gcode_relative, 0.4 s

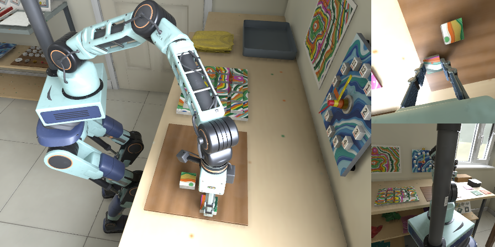R 400 -498 38, 0 0 -100, 34 94 0, 47. Camera 270 -843 712, 13 70 -70, 98 -18 -1

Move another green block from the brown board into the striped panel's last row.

G91 G1 X-0.4 Y0.5 Z7.8 A0.0 B0.0 C0.0 S39.1
